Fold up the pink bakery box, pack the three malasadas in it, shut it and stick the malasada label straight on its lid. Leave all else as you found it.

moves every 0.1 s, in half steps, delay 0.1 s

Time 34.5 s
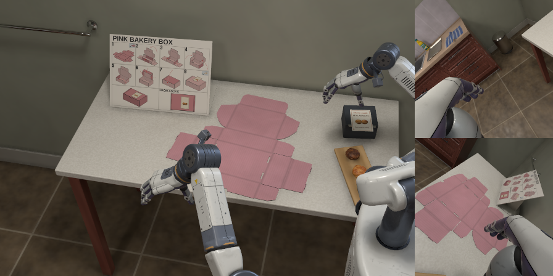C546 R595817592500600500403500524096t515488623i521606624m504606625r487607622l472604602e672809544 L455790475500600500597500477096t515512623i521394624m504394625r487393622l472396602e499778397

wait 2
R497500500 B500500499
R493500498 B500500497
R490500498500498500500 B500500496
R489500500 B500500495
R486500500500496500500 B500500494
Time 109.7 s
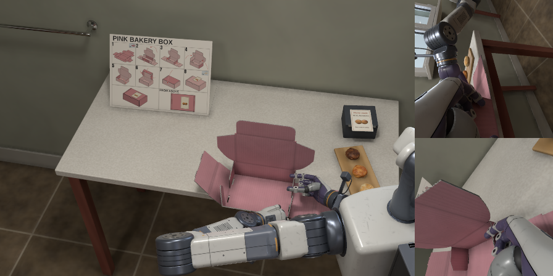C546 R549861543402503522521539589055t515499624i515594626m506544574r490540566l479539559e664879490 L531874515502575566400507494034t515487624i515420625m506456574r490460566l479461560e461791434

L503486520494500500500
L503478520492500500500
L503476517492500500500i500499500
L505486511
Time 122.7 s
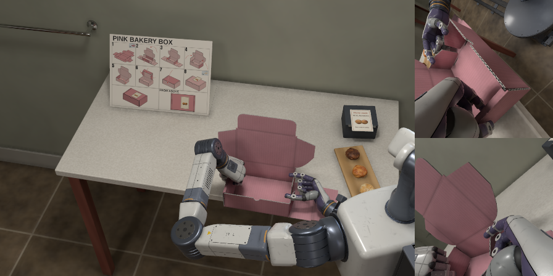C546 R548866543403504524524495597051t522502625i516593626m506543572r490540565l478540558e666880487 L496873556485591539406474524001t516463623i516438624m507455564r490458557l478459552e468827468

Lt504469484i504524488m500500499l500500499
hold
L500502500
hold
L503502500
hold
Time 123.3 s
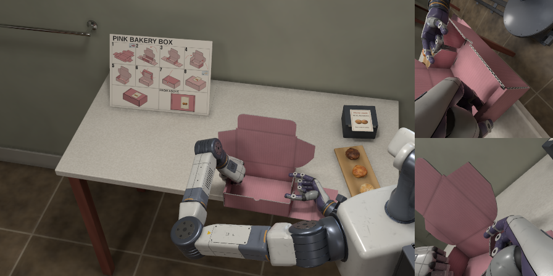C546 R548866543403504524524495597051t522502625i517593626m506543572r490540565l478540558e666881487 L496873556485591539406474524000t515461623i516443623m507455563r490457557l478459551e468827468

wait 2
L500508500
L500514500t504475488i504518492r500500499
L500518500t503479491i502515494
L499522499t502481492i499513495
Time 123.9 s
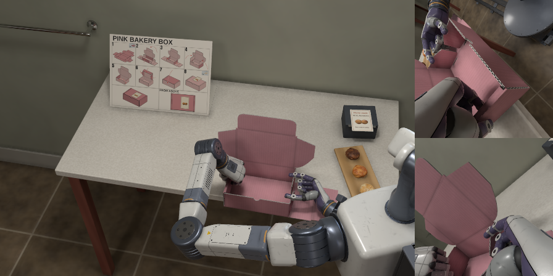C546 R548866543403504524524495597051t522502625i516593626m506543572r490540565l478540558e666880487 L496873556485590540406474523000t516462623i519443623m507455562r490457556l478459551e468827468

L497526497t501483494i498511496
L499526501t503484494i501509497
L499526501497500500500i501508498
Lt502485495i502509497
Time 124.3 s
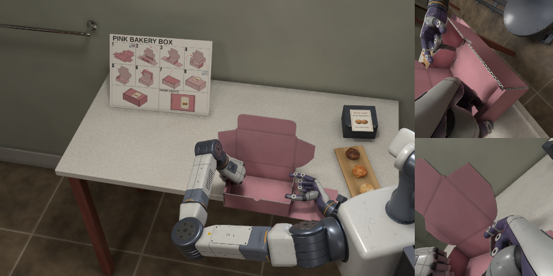C546 R548866543403504524524495597051t522502625i516594626m506543572r490540565l478540558e666880487 L496874556485590540406474523000t515463623i517443623m507455561r490457556l478459551e468827468

Li502509497
Li501508497
Lt502485495
hold
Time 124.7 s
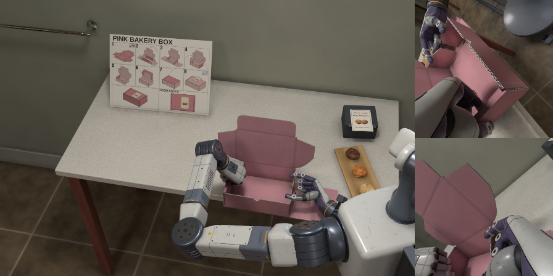C546 R548866543403504524524495597051t522502625i516593626m506543572r490540565l478540558e666880487 L496874556485590540406474523000t515464624i517444622m507455561r490457556l478459551e468827468

hold
R491488503i499501500m500500501l501500501 L494518503t501492498i501503499m500500501
R490464504500498497500t493496500i499502500r500500501 L494514503t500499500i500500501
R503450500503490486500t495495500i499503500m500500502e520480555 L494504503t500502500i500498500
R524448490505478470500t499496500i500503500r500500501l500499501e555456591 L494488503499500499500t500504500i500496500m500500501
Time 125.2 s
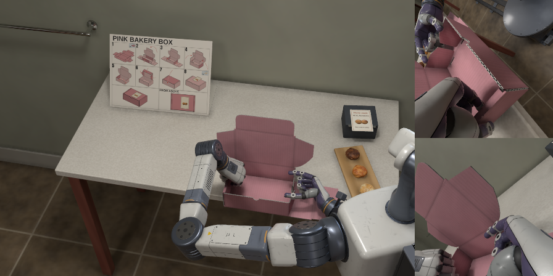C546 R547861543403505523523495597055t516499625i515595626m506543573r490540565l479540559e665880489 L496875556485591539406474523001t515465624i517443623m507454561r490457556l478459551e468827468

R548450478508464453500e590420630 L497458503496498493500t500513500i499488501m500501503r500501502l500500501
R564454468511454442500e604380650 L501432501493498487500t500513500i499487502m500501504r500500504l501503503
R571466464516450439500e601356639 L504426501487494484500t500509500i499491502m500502508r500501503l501502505
R571474467522450439500 L507434502482490481500t500503500m500502508r500502506l500501503
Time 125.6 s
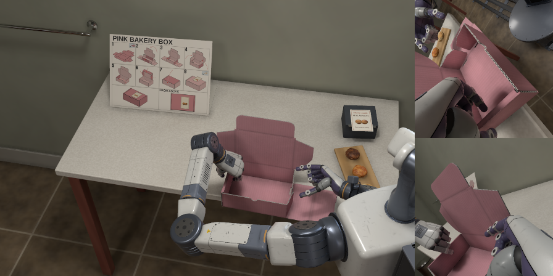C546 R557853537407538499493486599059t515496625i515597626m506543574r490540566l479539560e680866513 L496865556490593536405480523019t515478624i516431624m507456565r490458559l478461553e467825469

R565490475532446450500 L544456494476482481500i499498501m500500507r500502505l500500502
R560500487540440461500 L591480481472472485500r500501505l500500502
R548510492544436471500 L599506479472472491500i500499500r500500502e510508516
R533512491548432478500 L572526485475478497500m499500501r500500502l501500502
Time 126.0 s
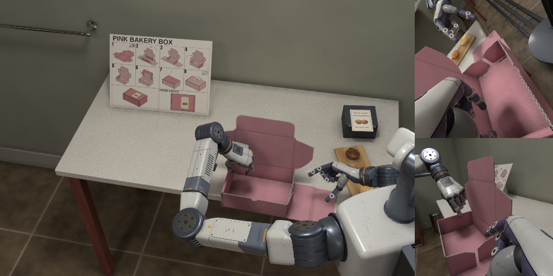C546 R571853531430569481450472582059t515496625i515597626m506543574r490540566l479539560e698836529 L508858553497598518401495510022t515479624i515428625m507456573r490460565l478461557e469824474

R517518483548432481500e505376540 L538558493477484500500
R506524475550436482500 L518602499480490500500l500500502
R503534472544452485500 L504612501486494500500
R507548473537472489500 L503586500l500500501
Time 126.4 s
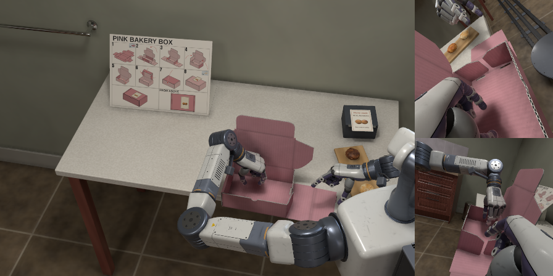C546 R575857526450584480417460538059t515496625i515597626m506543574r490540566l479539560e701812536 L516873551496600501400496501022t515479624i515428625m506456574r490460566l479461559e472828477

R513562479534490498500e506552486 L503550500
R517576483532502510500e526600455 L501526499
R514578489529506519500e536620431 L497522500
R511568495521506519500 L496522499i499496501
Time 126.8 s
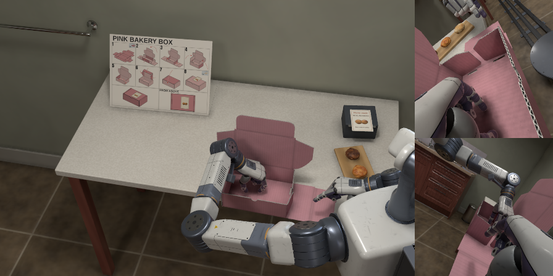C546 R578871523449586498416451523059t515496625i515597626m506543574r490540566l479539560e702820534 L517880552497600501400497500020t515479624i515431624m506457574r490460566l479461559e474833477

R499548501514504514500 Li499495502
R476524507 Li499494502
R462508509 L494522500
R473502510 Li499493502
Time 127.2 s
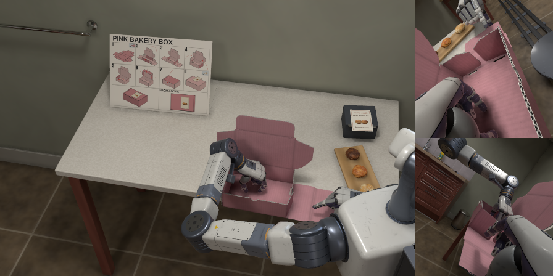C546 R576879523442581507421442520059t515496625i515597626m506543574r490540566l479539560e705838523 L517880552497600501400497500020t515479624i515431624m506457574r490460566l479461559e474833477

Li499492502
hold
Li499491502
hold
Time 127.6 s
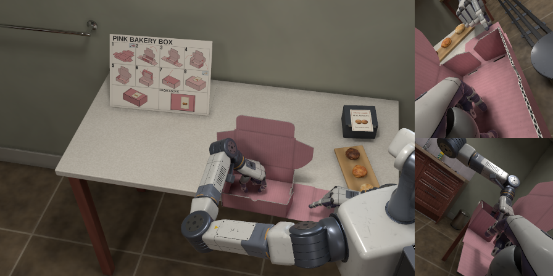C546 R574879523443582507421442520059t515496625i515597626m506543574r490540566l479539560e702839525 L517880552498600501400498500021t515479624i516430625m506457574r490460566l479461559e474833477

Li498490502
R497500503 Li498489502
hold
Li498488502
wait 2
R496476504501504499500t500503500i500498500 Li498487501
R490450504504506499500t500511500i500489500
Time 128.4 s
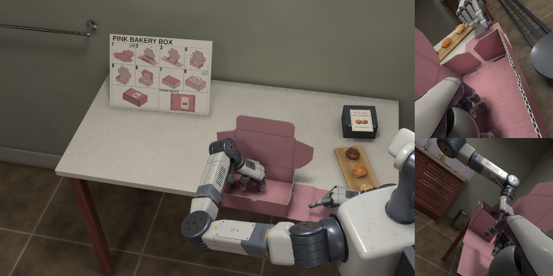C546 R574878523443582507421443520059t515496625i515597626m506543574r490540566l479539560e702838525 L517880552498600501400498500021t515479624i515430625m506457574r490460566l479461559e474833477

R483436503501504499500t500503500 Li498486501
R477440503499502496500t500497500i500490500
R469444502499500493500t500501500i500502500 Li499485501
R460450502497500489500t501516501i501492500m500500498r500500499l500501499e441444560
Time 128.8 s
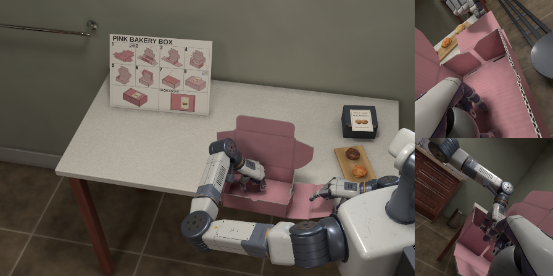C546 R571865524445583510420444522052t514497624i515585626m506543574r490540566l479539560e699833531 L517880552498600501400498500021t515479624i515430625m506457574r490460566l479461559e474833477

R450458509495500483500t502534498i502476497m500500497r500500497l501500498
R442466518493500479500t504547492i504460491m500500497l501500497 Li498484501
R436480523493500473500t503540490i503467490m500500497r500500497l501500497
R435492525492500472500t499485501i497519502m500500503r500500502l500500502
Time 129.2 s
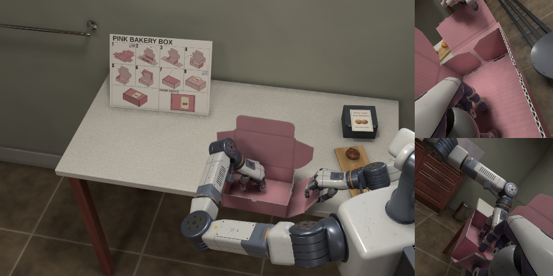C546 R561857525455589506414455523001t516533622i519554621m506544571r490540563l479539557e684820544 L516880552498600501400498500021t515479624i515429625m506456574r490460566l479461559e474833477

R432504527492502472500t498473503i496532507m500500503r500500502 Li498484501
R425510529492502472500t498470502i497530505m500500503l500500502e392426524 Li498483501
R429508527493500470500t499482499i499509500m500500502r500500502l500500501
R435504527493500473500t500492499i500501500 Li498483501
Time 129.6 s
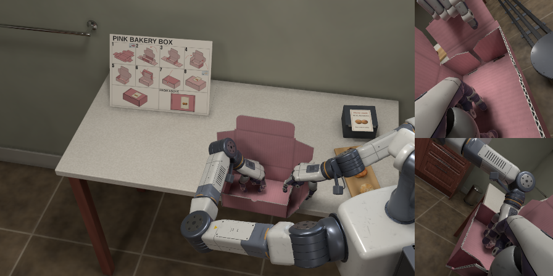C546 R548858529475597502406476526041t515506624i515582626m506544573r490540565l479539559e662803551 L516880552498600501400498500021t515479624i515429625m506456574r490460566l479461559e474833477

R450486523495500483500t500499500i500498500m500500501
R466466519t500503501 Li498483501
R483456517t500507501 Li498483501
R500456514500500506500t500509501
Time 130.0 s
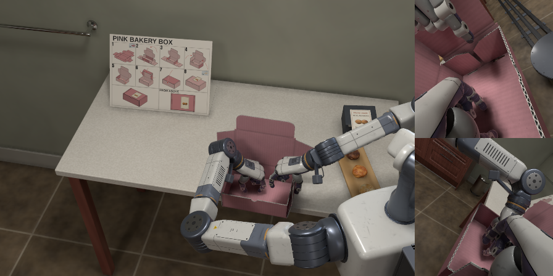C546 R539853533486599499404486526045t515501624i515580625m506544575r490540566l479539560e648791551 L516880552498600501400498500022t515479624i515428625m506456574r490460566l479461559e474833477

R548466509501500516500t500510500e578498502
R598480503501498527500t500509500e637528498 Li498482501
R623494497501498533500t500507500 L503524500497500506500
R622506496501498533500t500505500
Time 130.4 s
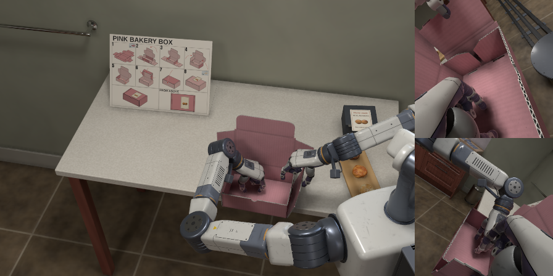C546 R551847534472596500407473525035t515512624i515580625m506544575r490540566l479539560e662791551 L516880551498600501400498500022t515479624i515427626m506456574r490460566l479461559e474833477

R615524497500498531500 Li498483500
R603536497500496528500t500500499 Li498482500
R565530498500498517500t500498500
R525514500
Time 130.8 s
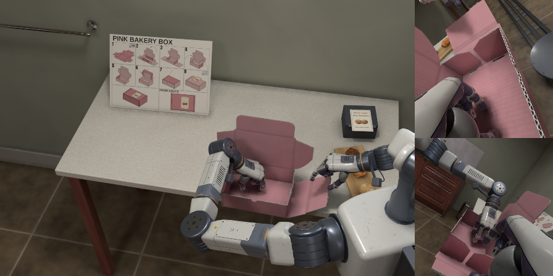C546 R573851532453588501414454523032t515515624i515580625m506544575r490540566l479539560e695807540 L516880552497600501400497500022t515479624i515428625m506456574r490460566l479461559e474833477

R500504503500500500500
hold
hold
R547530491500500503500t500506500i500494500 Li498487500
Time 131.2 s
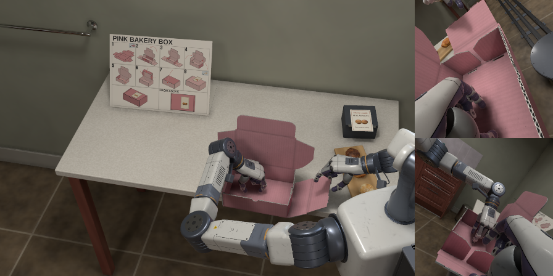C546 R574851532452588501415453523034t515513624i515580625m506544575r490540566l479539560e700810538 L516880552498600501400498500024t515479624i515424625m506456574r490460566l479461559e474833477

R585558481501500507500t500512500i500488500 Li498488501
R565576487504500513500t500512500i500488500 Li499489501
R513574502504500513500t501510498i502490498m500500498r500500499l500500499 Li499490501
R467548515503502509500t500502500i500497500m500500499l500501500
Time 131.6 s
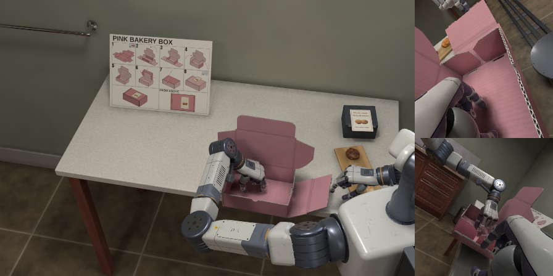C546 R586862529446584503418447522017t515524624i515569625m506544575r490540566l479539560e712817526 L517880551497600501400497500023t515479624i514425626m506457574r490460566l479461559e474833477

R447514523t501508498i501490498m500500499l500500499 Li499489501
R444488526501502499500t502522493i503481493m500500497r500500498l500500498 Li499489501
R442476526500500494500t500499501i499506502m500500501r500500501l500500501e441476557
R449466525499502484500i498514504l500500501e437440567 Li500490501
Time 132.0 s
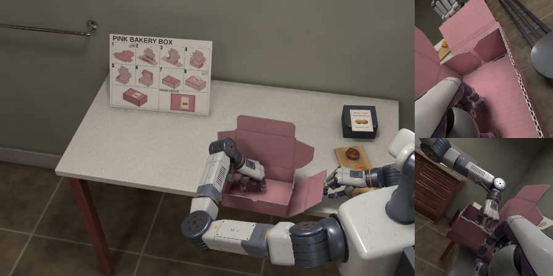C546 R576863533444583505420444522000t517539621i518551621m506543572r491540565l479539558e705827528 L516880552498600501400498500023t515479624i514426626m506457574r490460566l479461559e474833477

R452470525499504473500i497515504e424422571
R452474522499504467500i498507501m500500501e417412567 Li500491501
R452474516499504467500i500501500
R452478513503506472500
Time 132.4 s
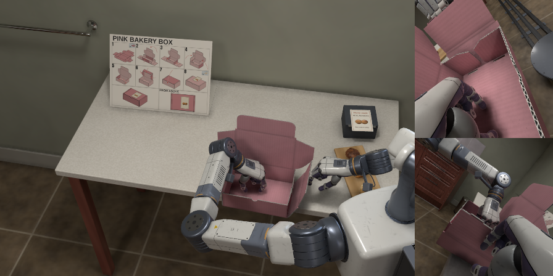C546 R567857537460591505412460524014t515527625i515568626m506544575r490540566l478539560e691813542 L516880552498600501400498500023t515479624i515426626m506457574r490460566l479461559e474833477

R449482513506506477500 Li499492500
R445490515507504479500
R443494516509502480500
R445502515509502480500 Li500492501
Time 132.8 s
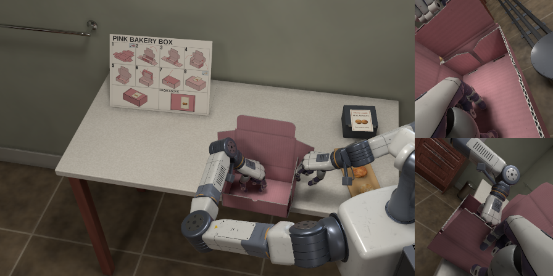C546 R557854540476596510407474526014t515526625i516567626m506544575r490540566l478539560e673801550 L517880552498600501400498500023t515479624i515426625m506457574r490460566l479461559e474833477

R446508513507502479500e416464509 Li500493501
R453522512505502479500i499501500e417470503
R463536511503502477500i499503500 Li500493502
R477548508499502470500i499505500 Li500493502
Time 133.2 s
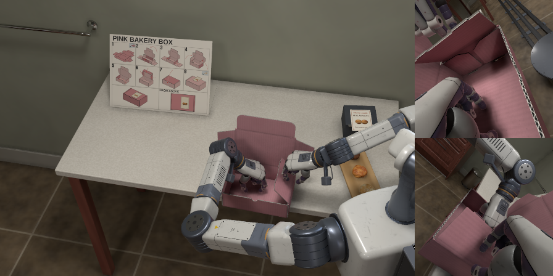C546 R548857542490598515404487526012t515526625i515564625m506544575r490540566l478539560e655793552 L517880552498600501400498500023t515479624i515426625m506457574r490460566l479461559e474833477

R491554506493500465500i499505500
R499556504489500463500 Li500494501
R501552504489500463500
R499546504491500467500
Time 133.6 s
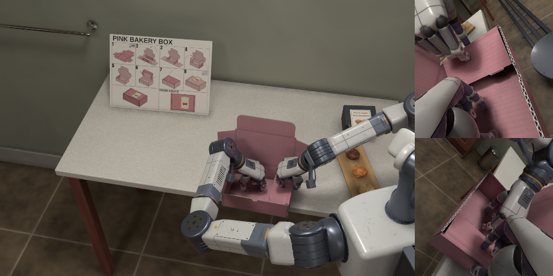C546 R547866542514598510404511526015t515526625i515569625m506544575r490540566l478539560e642791551 L517880552498600501400498500023t515479624i515426626m506457574r490460566l479461559e474833477

R499538504493500476500i500500501
R500526503496500487500i500499501 Li500495501
Ri500498501
Ri500497500
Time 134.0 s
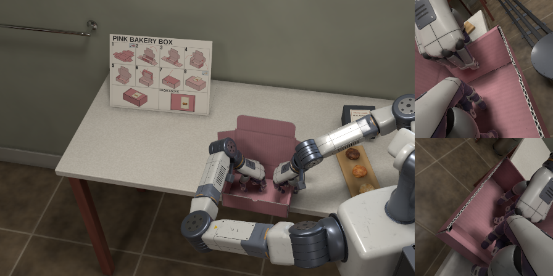C546 R547872542528596507407526525015t515526625i514570626m506544575r490540566l478539560e633792549 L517880552498600501400498500023t515479624i515426626m506457574r490460566l479461559e474833477

hold
Ri501497500 Li500495501
Rt500506500
R503504503 Li500496501
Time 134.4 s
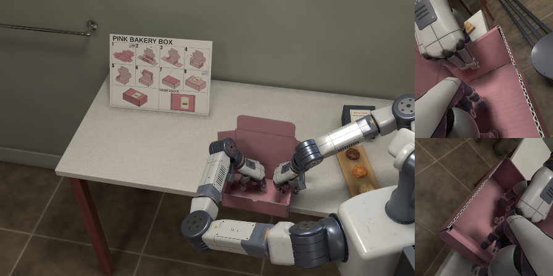C546 R547872542528596507407525525014t515527625i515569626m506544575r490540566l478539560e633792549 L517880552498600501400498500022t515479624i515427626m506457574r490460566l479461559e474833477

Ri500498499
R503506503t500505500
Rt499505500
Rt499505500i500499500
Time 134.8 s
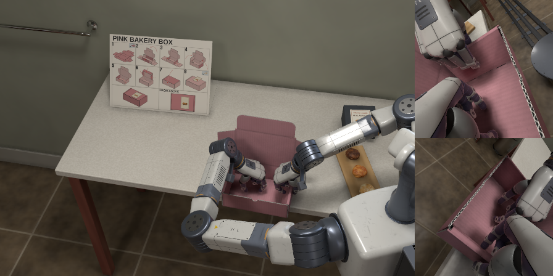C546 R547872542528596507407525525008t515533625i515569626m506544575r490540566l478539560e634792549 L517880552498600501400498500022t515479624i515427626m506457574r490460566l479461559e474833477

R503504503t500507497i501491498m500500499r500500499 Li500496501
Rt502520492i503477493m500500497r500500497l501500498
Rt504531485i506465486
Rt504533483i507463484m500500497r500500497l501500497
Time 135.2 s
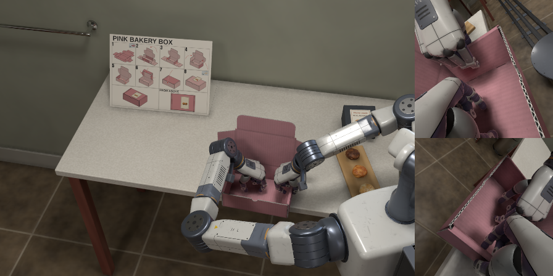C546 R548872542528596507407525525005t515536624i515568625m507544573r491540565l479539558e634792549 L517880552498600501400498500022t515479624i515427626m506457574r490460566l479461559e474833477

Rm500500497r500500497
R501504501i506466485m500500497l501500497 Li500497500
Rm500500497r500500497
Rt504532483i505473487m500500497l500500498 Li500497501
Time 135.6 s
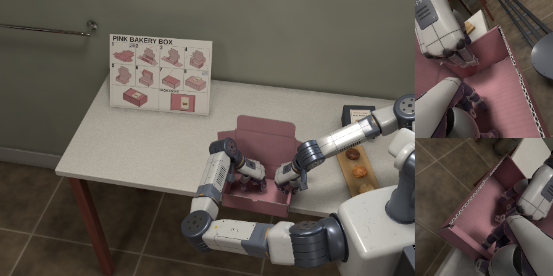C546 R548872542528596507407525525000t516538623i517557623m507545569r491540561l480539555e634792550 L517880552498600501400498500022t515479624i515427625m506457574r490460566l479461559e474833477

R499504501t504532483i503480490m500500497r499500497l500500498
R499504501500500500500
Ri503478489m500500497r500501498l500501498
hold
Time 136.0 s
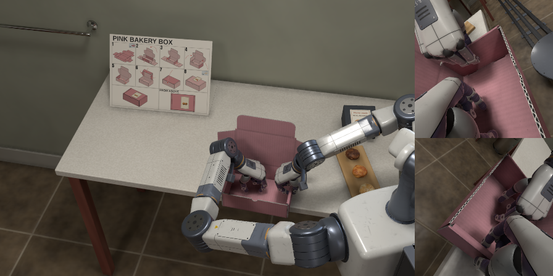C546 R549872542528596507407526526000t517539623i519558623m507546566r490539558l479539553e634792549 L517880552498600501400498500022t515479624i515428625m506457574r490460566l479461559e474833477

hold
Rm500500498r499501499l500501499
hold
hold
Rt504530484r500502499l500501500
R497506503 Li500496501
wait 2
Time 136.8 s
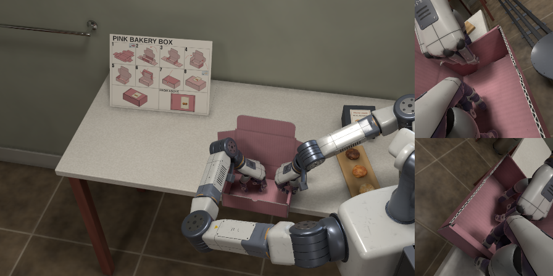C546 R548872542528596507407525526000t516540623i517558623m507545562r490543556l478542551e634792549 L517880552498600501400498500022t515479624i515428625m506457574r490460566l479461559e474833477

R499512501t504525488i502482492
R499516501t503522490i501486494e493500498
R499520501t503519492i501489496
R499524501t504517493i502491497
R500526503t504516494i501492498
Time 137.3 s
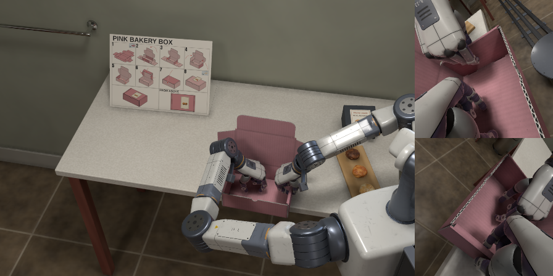C546 R548873542528596507407525526000t516539623i516558623m507545562r490543556l478542551e634792549 L517880552497600501400497500022t515479624i515427625m506457574r490460566l479461559e474833477

R500526503t502515494i502490497
Rt501515494i501491497
R501524501t501514495i501492498
Ri501493498 Li501496501
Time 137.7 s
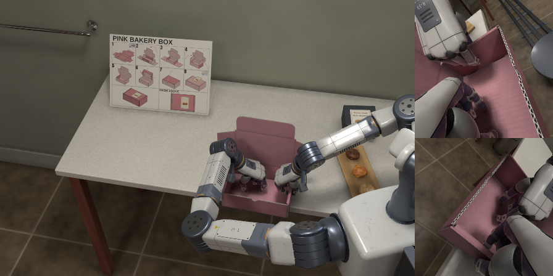C546 R548874542528596507407525526000t516538623i516557622m507546561r490543556l478542551e633792549 L517880552498600501400498500022t515479624i515427625m506457574r490460566l479461559e474833477

hold
hold
R501512501t503525489i503484493m500499503r500500501 L483470500t500508500i501487500
R501504501t505537479i506472484 L472418500i501486500
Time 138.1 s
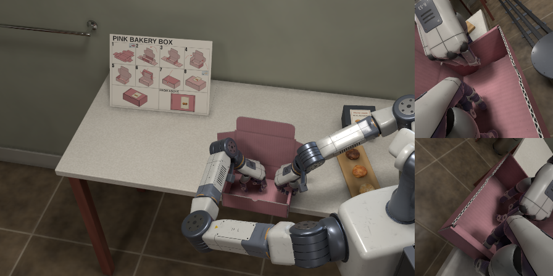C546 R548874542528596507407525526000t515537623i516557622m507546560r490543556l478542551e633793549 L517880552497600501400497500023t515479624i515426626m506457574r490460566l479461559e474833477

R501500501t505539477i506471483 L469384502i500493500
R503498503t505540476i506470482r500500499 L472394497i499502500e483450505
R507498507500498500500 L473416495496496499500i499505500
R513498513500494500500i506469482 L473436495492490494500
